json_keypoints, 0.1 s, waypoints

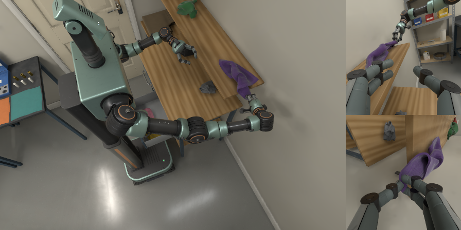R 718 -207 1184, 29 79 -55, 0 57 82, 0, tips 0 -7 146, 12 4 147, -12 3 147. L 523 150 1219, 37 -91 -17, -88 -29 -37, 36, tips 0 27 146, 12 -26 147, -12 -26 147. Base. Camera 183 -608 2148, 10 43 -90, 94 -35 -6
{"right": {"points": [683.0, -301.7, 1249.2, 717.6, -213.0, 1175.4, 717.5, -201.6, 1191.8], "thumb": [0.0, -7.1, 145.5], "index": [11.5, 4.0, 146.6], "middle": [-11.5, 2.6, 147.3]}, "left": {"points": [478.4, 259.3, 1240.2, 497.9, 141.7, 1209.0, 547.8, 158.0, 1229.7], "thumb": [0.0, 27.2, 145.5], "index": [11.5, -26.3, 146.7], "middle": [-11.5, -26.4, 146.8]}, "base": [0.0, 0.0, 0.000]}

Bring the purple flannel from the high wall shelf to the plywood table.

{"right": {"points": [682.3, -300.3, 1251.3, 716.6, -212.0, 1177.0, 716.7, -200.3, 1193.7], "thumb": [0.0, 15.3, 132.7], "index": [11.5, -12.7, 137.9], "middle": [-11.5, -16.4, 136.9]}, "left": {"points": [478.5, 260.0, 1240.6, 497.7, 142.4, 1208.7, 548.1, 158.8, 1229.5], "thumb": [0.0, 27.8, 145.3], "index": [11.5, -26.5, 146.7], "middle": [-11.5, -26.6, 146.9]}, "base": [0.3, -0.3, 0.000]}
